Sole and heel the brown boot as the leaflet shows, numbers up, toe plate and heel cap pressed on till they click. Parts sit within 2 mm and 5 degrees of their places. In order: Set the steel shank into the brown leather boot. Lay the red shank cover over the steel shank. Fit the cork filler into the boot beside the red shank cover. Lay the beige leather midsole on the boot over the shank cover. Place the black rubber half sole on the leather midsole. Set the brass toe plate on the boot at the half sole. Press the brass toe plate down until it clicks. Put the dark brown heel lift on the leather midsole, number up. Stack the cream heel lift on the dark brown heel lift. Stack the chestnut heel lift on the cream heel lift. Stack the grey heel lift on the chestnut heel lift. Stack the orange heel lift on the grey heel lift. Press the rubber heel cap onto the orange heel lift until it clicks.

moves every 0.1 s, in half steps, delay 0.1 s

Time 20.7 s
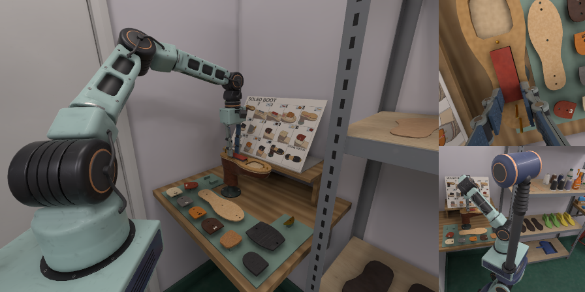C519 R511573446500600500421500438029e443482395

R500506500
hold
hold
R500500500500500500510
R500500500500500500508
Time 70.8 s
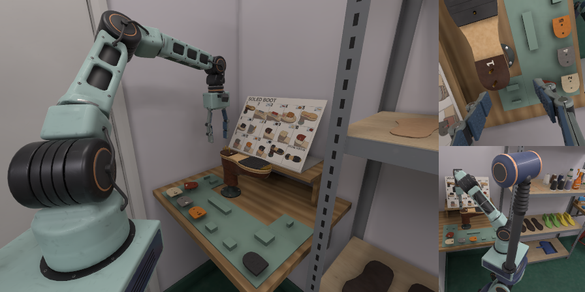C519 R490559452500600500422500437071e433472388

R411552494
R413564495
R417570494
R419572494
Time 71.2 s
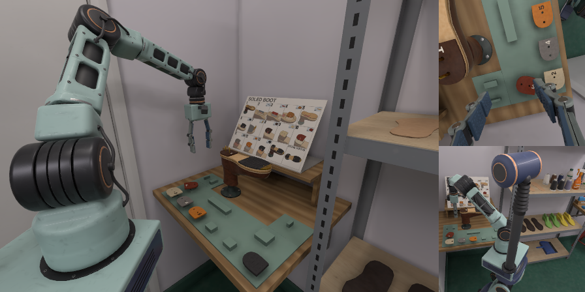C519 R473570451500600500422500437071e424471385

R419572494e452516501
R419576494e452520503
R421578495e458522504
R425580494e461524507
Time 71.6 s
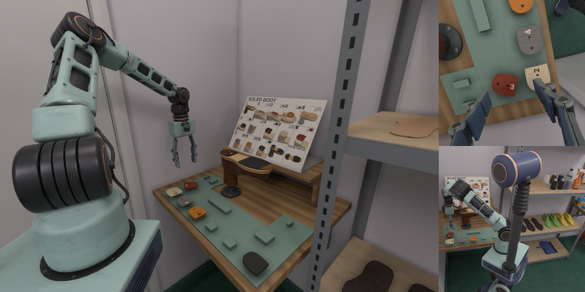C519 R456587449500600500422500437071e414474385

R429580495e465528510
R441576496e470528511
R456568495e478528513
R474548498e489522512
